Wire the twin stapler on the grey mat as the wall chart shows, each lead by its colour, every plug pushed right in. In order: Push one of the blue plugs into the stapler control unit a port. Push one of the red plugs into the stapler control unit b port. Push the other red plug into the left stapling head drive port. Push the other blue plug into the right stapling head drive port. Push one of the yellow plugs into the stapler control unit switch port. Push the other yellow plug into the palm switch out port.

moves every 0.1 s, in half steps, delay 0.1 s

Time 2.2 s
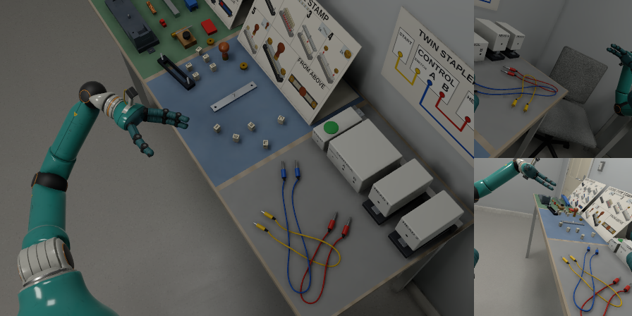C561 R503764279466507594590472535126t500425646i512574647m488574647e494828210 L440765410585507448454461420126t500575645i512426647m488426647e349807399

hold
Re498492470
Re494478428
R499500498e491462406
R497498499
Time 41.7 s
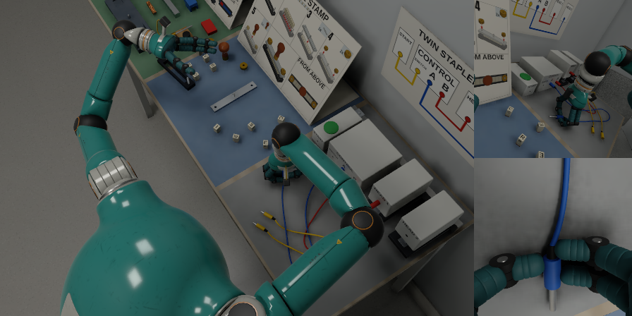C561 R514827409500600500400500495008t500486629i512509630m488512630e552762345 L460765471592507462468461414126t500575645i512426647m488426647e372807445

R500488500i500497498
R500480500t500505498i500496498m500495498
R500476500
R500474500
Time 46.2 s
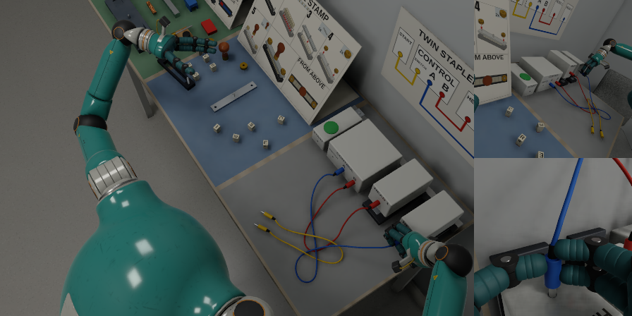C561 R582809352473584546451446569005t500488628i512509630m488511631e562755260 L460765470592507462468461414126t500575645i512426647m488426647e372807445

R530498517e510506522
R530498517e510504522
R521498513e506504513
R517498510e502502505
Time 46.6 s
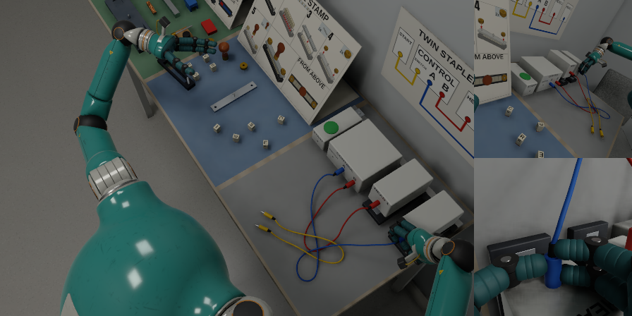C561 R584809354473585546451447569005t500488628i512509630m488511630e563756263 L459764470592507462468462414126t500575645i512426647m488426647e372808445

R511500506502502499500
R505500502
R505500502
R505500502
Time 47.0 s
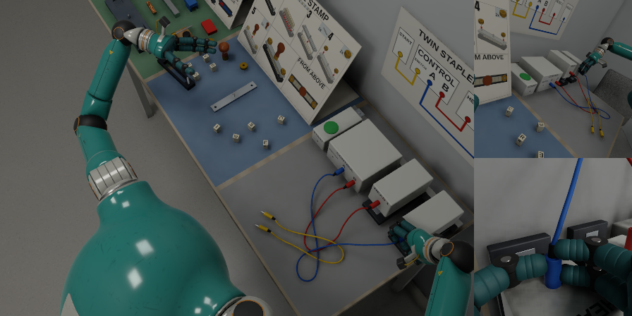C561 R584809354473584547452446569005t500488628i512509630m488511630e563755262 L460765471592507462468461414126t500575645i512426647m488426647e372808445

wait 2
R503500501t500515490i500488493m500486492
R502498499t500507496i500496497m500494496
R499490494500498500500t500496500i500506500m500504499
R497478488499496498500t500493502i500509501m500507500
R482470488498488496500t500492502i500510501m500507500
R464470494500478496500t500495501i500507501
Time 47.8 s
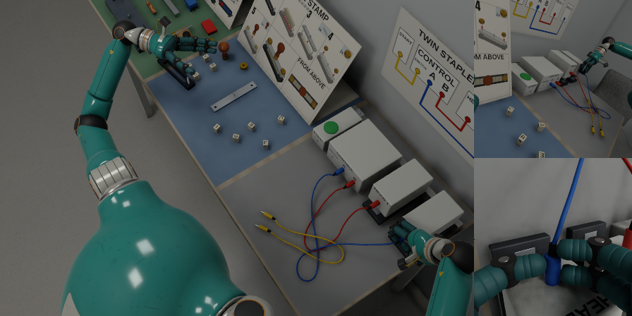C561 R583806352473585546450447568014t500484629i512514630m488515630e562754261 L460765471592507462468461414126t500575645i512426647m488426647e372808445

R445474505499466492500i500503500m500502500
R430480514497456488500
R420488523499448487500
R418494528498444486500
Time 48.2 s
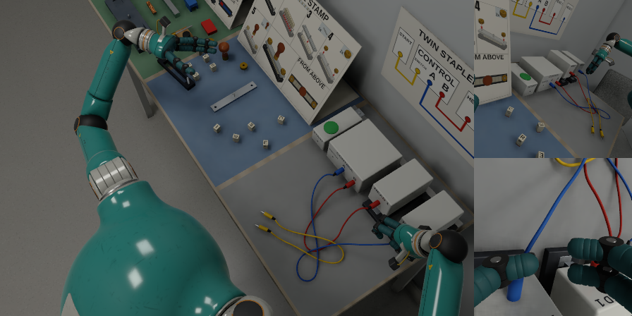C561 R570801354468587536429452551022t500480630i512519631m488519630e563753264 L460765471592507462468461414126t500575645i512426647m488426647e372808445

R419500530498440486500
R420502531498438486500
R421506533497440484500
R421506533499440483500
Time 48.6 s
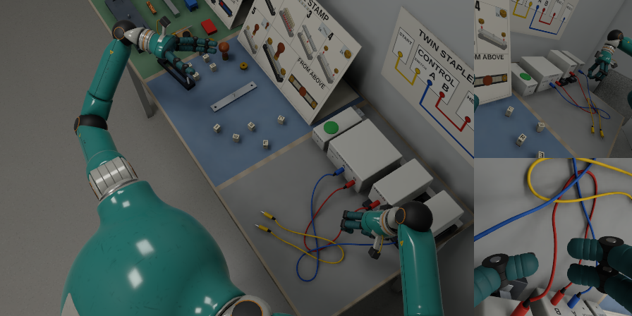C561 R552801360465592519408462514022t500480630i512519631m488519630e567755277 L460765471592507462468461414126t500575645i512426647m488426647e372808445

R418506532500438485500
R416504533498438486500e509498588
R416506533497440484500
R416506533497440484500
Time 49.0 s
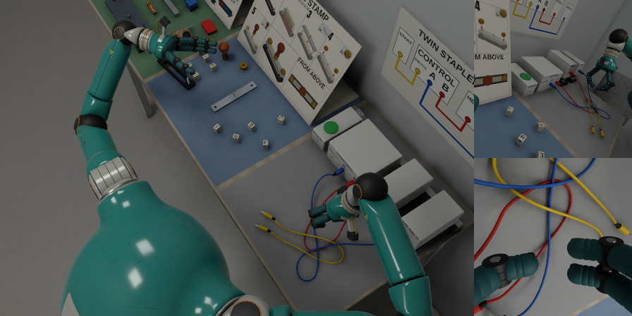C561 R534803367472596503408474470022t500480630i512519631m488519630e569755296 L460765471592507462468461414126t500575645i512426647m488426647e372807445

R418510532498442486500
R422510531499448487500
R426516526500458489500
R432524524499466492500
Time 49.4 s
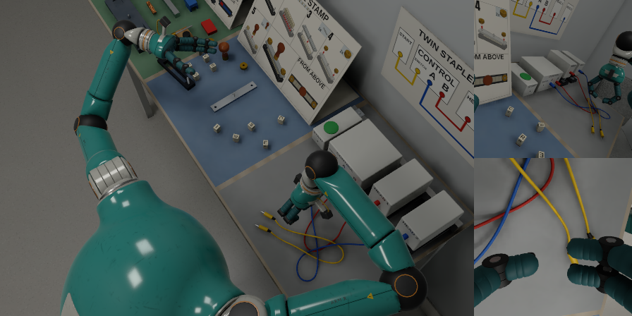C561 R517805374484598492426483435022t500480630i512519631m488519630e566756318 L460765471592507462468461414126t500575645i512426647m488426647e372807445

R440528523499476494500
R448530521500484496500
R459528516501488497500
R468520512502492499500
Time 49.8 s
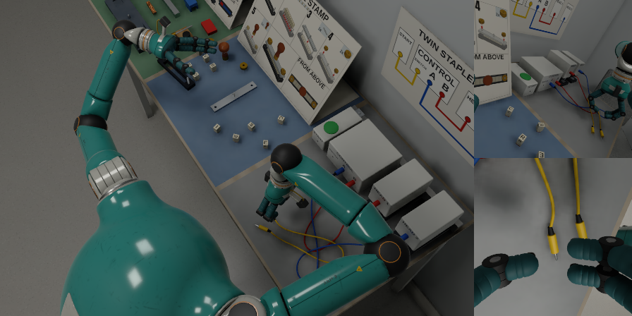C561 R504811378491599489437486424022t500480630i512519631m488519630e561758331 L460765471592507462468461414126t500575645i512426647m488426647e372807445

R481512506500496500500
hold
hold
hold
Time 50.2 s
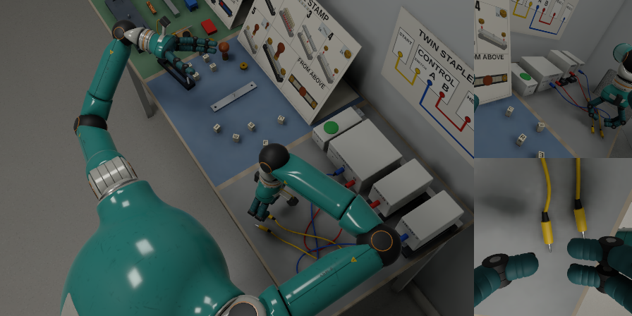C561 R501813379492599489439486422022t500480630i512519631m488519630e560759334 L460765471592507462468461414126t500575645i512426647m488426647e372807445

R505516496500496500500
R507534492498492501500
R509546491498492501500
R509548491498492501500
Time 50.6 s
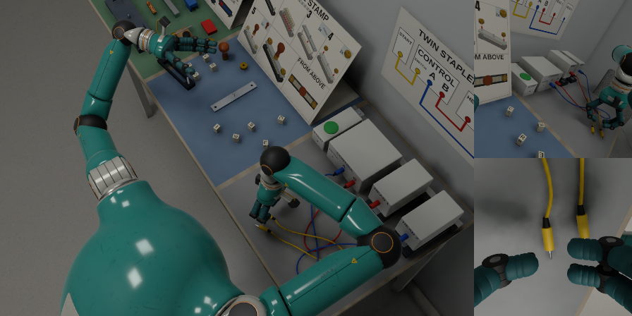C561 R502818378492599488442485420022t500480630i512519631m488519630e560763333 L460765471592507462468461414126t500575645i512426647m488426647e372807445

R506542493e504518494
R503532497
R502522499
R500514500
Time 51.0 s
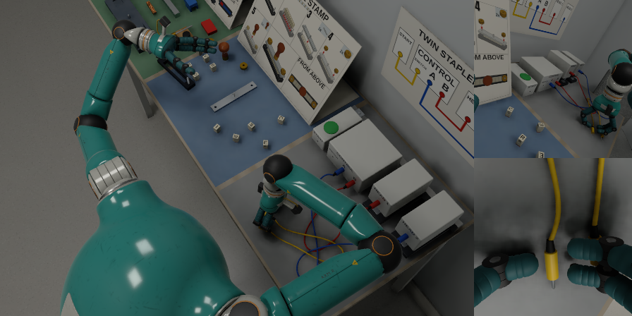C561 R503827377492599487445484418021t500480629i512519631m488519630e561767332 L460765471592507462468461414126t500575645i512426647m488426647e372807445

hold
hold
hold
Rt500504502i500495500m500495500
hold
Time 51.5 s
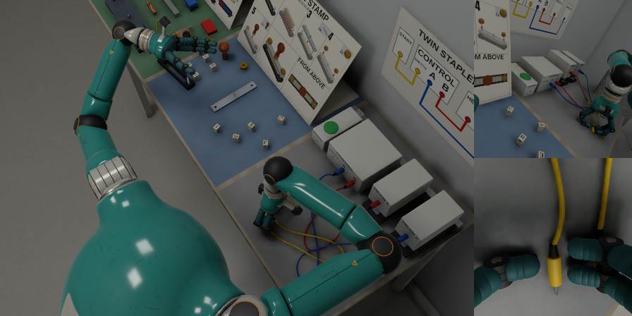C561 R504827377492599488444485418019t500482628i512518631m488518630e561767332 L460765471592507462468461414126t500575645i512426647m488426647e372807445

Ri500495500m500495500
Rt500502501i500495500m500495500
Rt500502501i500495500m500495500
Ri500495500m500495500
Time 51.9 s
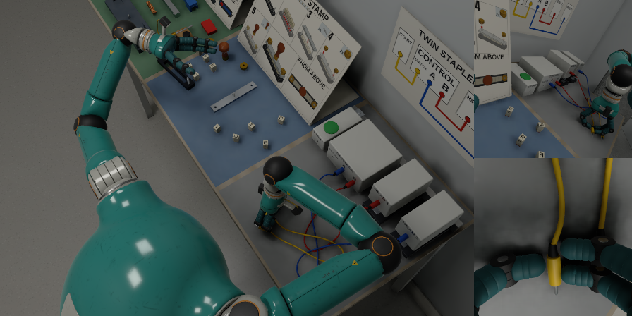C561 R504827377492599488444485418009t500486628i512512631m488512631e561767332 L460765471592507462468461414126t500575645i512426647m488426647e372807445

Rt500502501i500495500m500498500
Rt500497501i500495500m500501500
Rt500498501i500499499m500499499
Rt500501501i500498499m500497499
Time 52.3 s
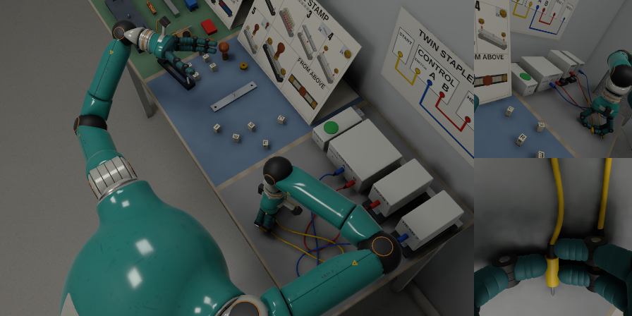C561 R503827377492599487445485418006t500486628i512508631m488511631e561767332 L460765471592507462468461414126t500575645i512426647m488426647e372807445

Rt500503500i500497498m500495498
Rt500504499i500496498m500495498
R499502498t500504499m500495498
R499498498
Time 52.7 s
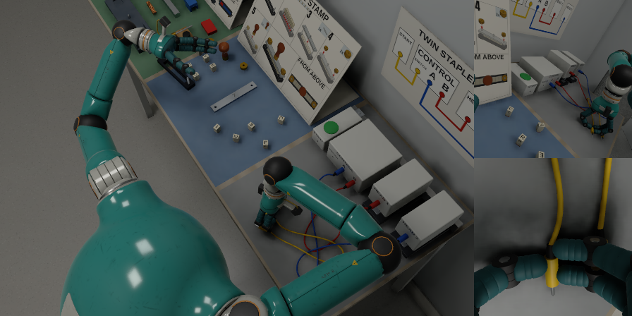C561 R503827377492599487445485418005t500487628i512508630m488510630e561767332 L460765471592507462468461414126t500575645i512426647m488426647e372807445

R500490500
R500482500t500504499i500496498m500495498
R500476500
R500474500
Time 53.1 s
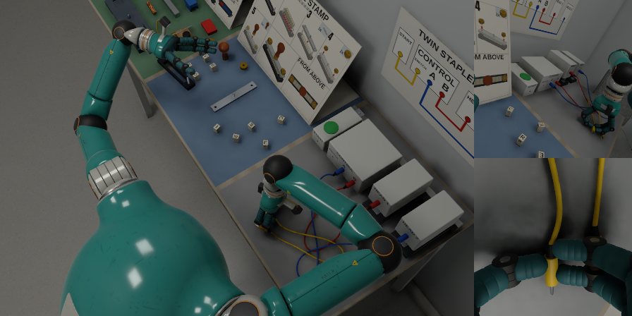C561 R503824377492599487445485418004t500487629i512508630m488509631e561765332 L460765471592507462468461414126t500575645i512426647m488426647e372807445

R500480500
hold
hold
hold
hold
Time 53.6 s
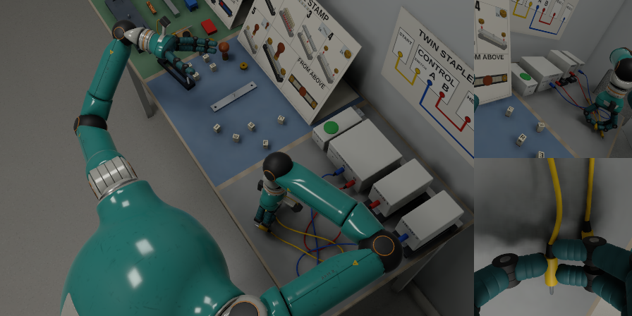C561 R503822377492599487444485418004t500487629i512508630m488509631e561764332 L460765471592507462468461414126t500575645i512426647m488426647e372807445

hold
hold
hold
hold
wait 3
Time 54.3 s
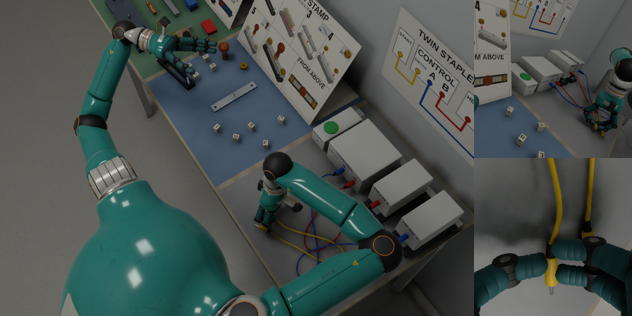C561 R503822377492599487444485418004t500487629i512507630m488509631e561764332 L460765471592507462468461414126t500575645i512426647m488426647e372807445

R509490509501514497500t500509495i500492496m500491495
R517480519500530496500t500515491i500488493m500487492
R521478523501544493500t500518488i500486491m500485490
R525480526500554491500i500485491m500485491
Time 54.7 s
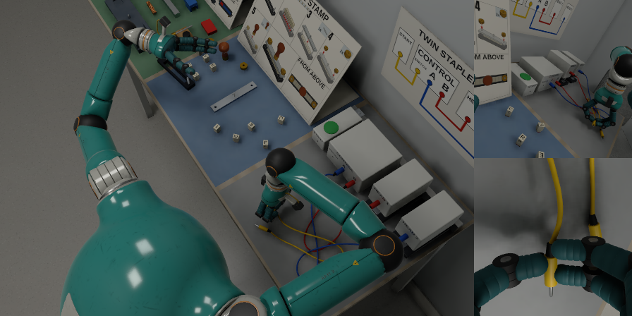C561 R506818380492599489429487431003t500488629i512507630m488508630e561761331 L460765471592507462468461414126t500575645i512426647m488426647e372807445

R526484528500558489500t500518487i500485490
R526488528500560489500m500484490
R526490528501562488500i500484490
R526492528501560488500
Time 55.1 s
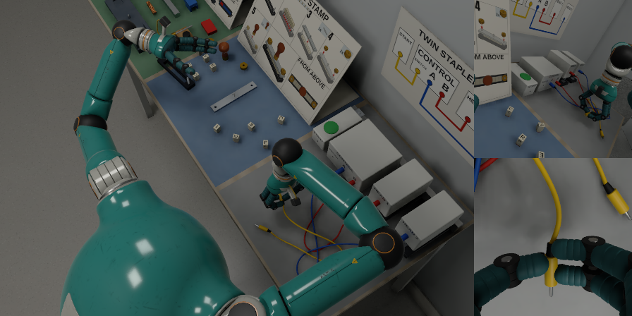C561 R512815387496600492405494470002t500488629i512507631m488508631e560757332 L460765471592507462468461414126t500575645i512426647m488426647e372807445

R526494530500560489500
R527494532500562489500e492480510
R531496534501562488500
R532500536501562488500
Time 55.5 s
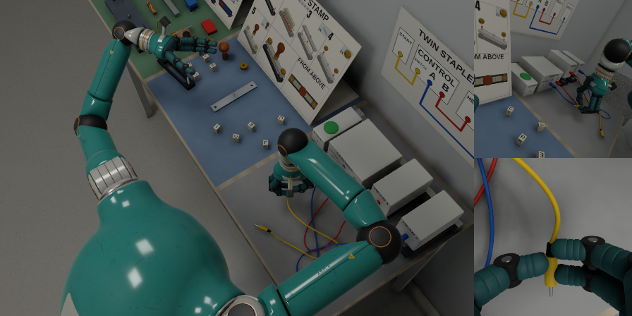C561 R519814394500600493401502517002t500488629i512507631m488508631e558754335 L460765471592507462468461414126t500575645i512426647m488426647e372807445

R535502539501560488500
R536504541500560489500
R536504541500560489500
R536506541501556488500
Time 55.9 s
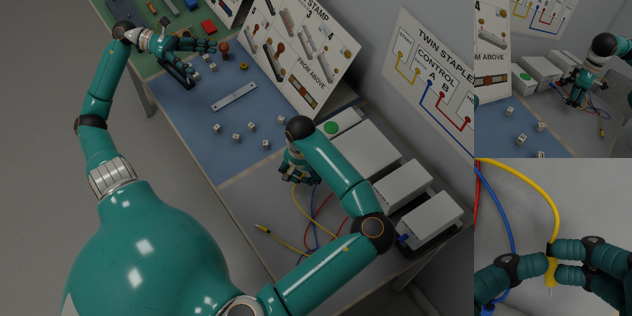C561 R527815402505599491420509559002t500488629i512507631m488508631e555753340 L460765471592507462468461414126t500575645i512426647m488426647e372807445

R537508538502548490500
R536510536501540493500
R532510532500528496500
R526510523500518496500
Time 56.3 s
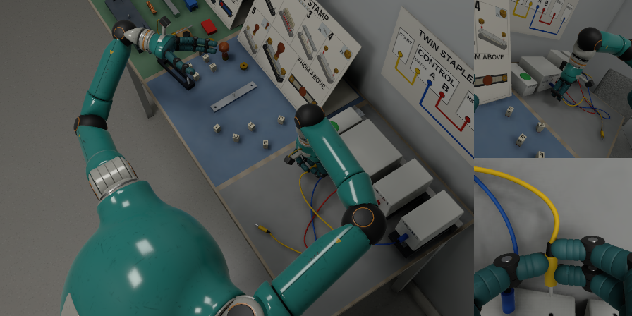C561 R535817410507599490442513580002t500488629i512507631m488508631e551754345 L460765471592507462468461414126t500575645i512426647m488426647e372807445

R516508511501508497500
R503504503
hold
hold
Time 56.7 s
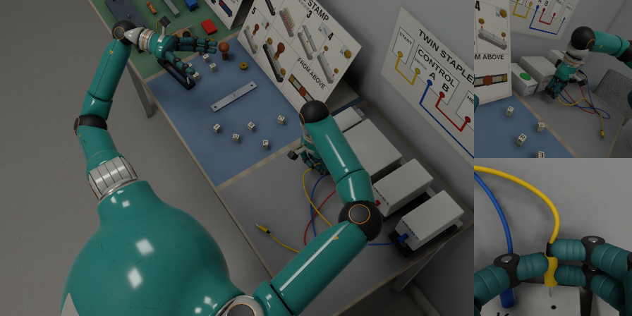C561 R536818412508599490445513583002t500488629i512507631m488508631e551755346 L460765471592507462468461414126t500575645i512426647m488426647e372807445

R516498511493500510500
R529498520487500519500
R525504517489500516500
R515510509
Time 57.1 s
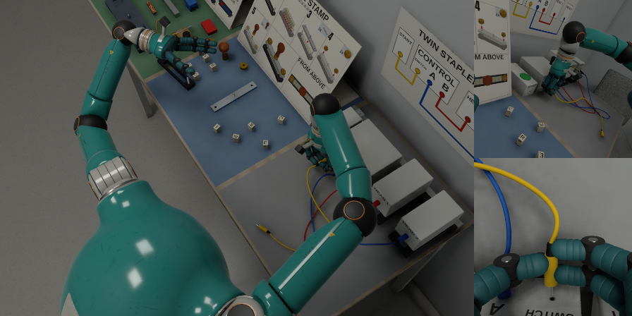C561 R541818415499599483444513582002t500488629i512507631m488508631e547758350 L460765471592507462468461414126t500575645i512426647m488426647e372807445

R511510504
R513510505
R514506507
R515500509
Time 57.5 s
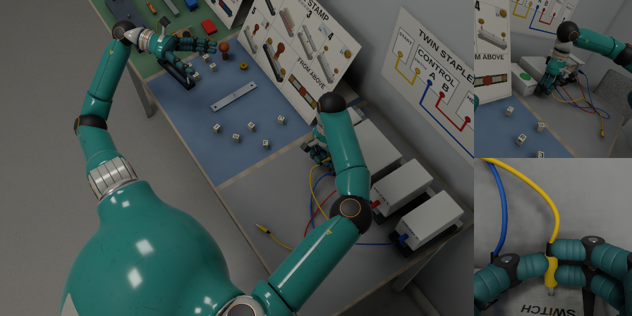C561 R543819416498599483444513582002t500488629i512507631m488508631e547759351 L460765471592507462468461414126t500575645i512426647m488426647e372807445

R517498510
R517500510
R523500512
R525500513
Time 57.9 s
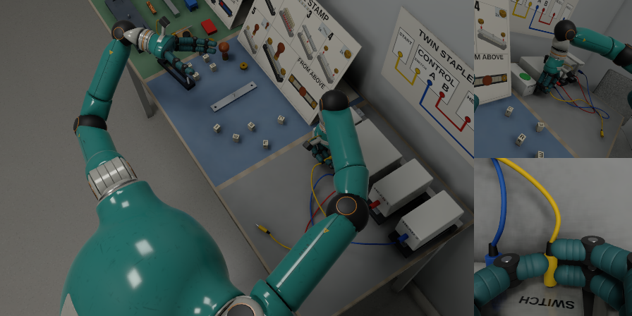C561 R545819417498599483444513581002t500488629i512507631m488508631e545760353 L459765470592507462468462414126t500575645i512426647m488426647e372807445

hold
hold
R514500507
R511500504
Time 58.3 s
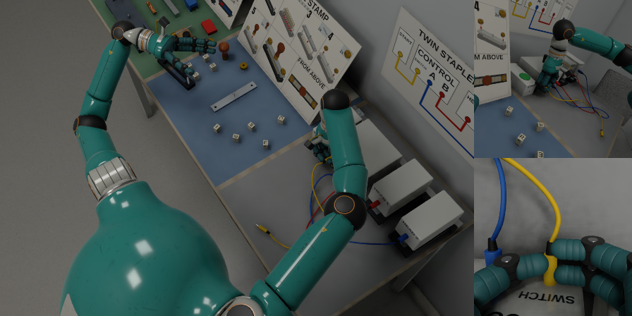C561 R545819417499599483443513581002t500488629i512507631m488507631e545760353 L459764470592507462468462414126t500575645i512426647m488426647e372807445

hold
R511502504
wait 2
R507502501t500517488i500486491m500486491
R504500500t500508494i500496495m500496496
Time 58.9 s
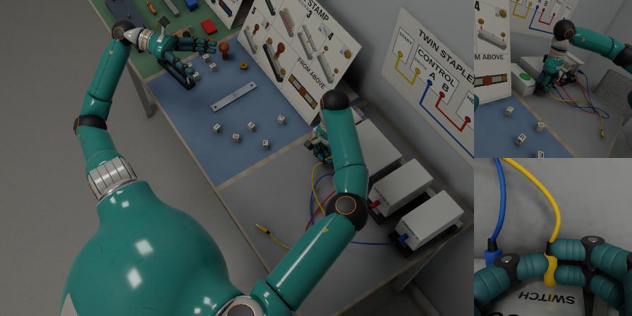C561 R545819417499599483444513582002t500488629i512507631m488508631e545759353 L460765470592507462468461414126t500575645i512426647m488426647e372807445

R500490500500500500500t500497499i500507499m500507499
R497476499500498500500t500492501i500512500m500511500
R488464492501488502500t500491501i500512500m500511500
R474464481501478502500t500494501i500508501m500507501
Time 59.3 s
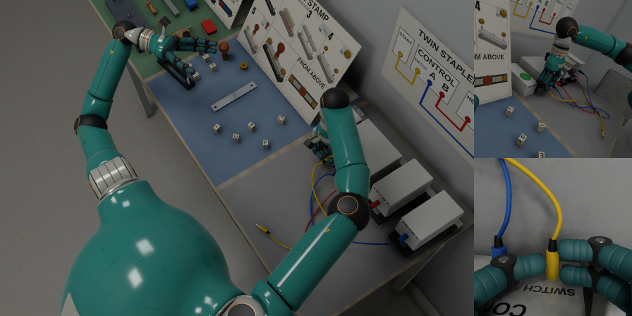C561 R544815417499599484440513579017t500482630i512516630m488516630e546757351 L460765471592507462468461414126t500575645i512426647m488426647e372807445

R466470467503466503500i500503500
R458476460504454505500
R456482456502446505500
R455488454502444505500
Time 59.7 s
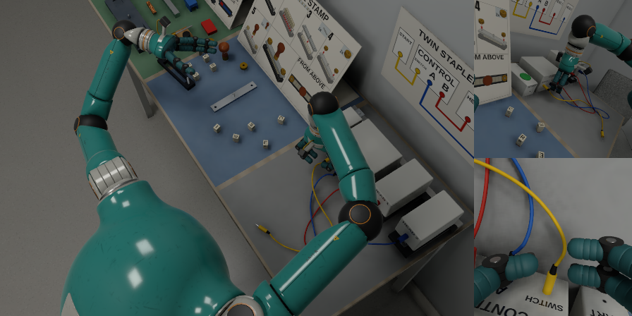C561 R535810408502599486418509556022t500480630i512519631m488519631e552753344 L460765471592507462468461414126t500575645i512426647m488426647e372807445

R456496456502442505500
R459500457502442505500
R461500456502442505500
R461500456502442505500
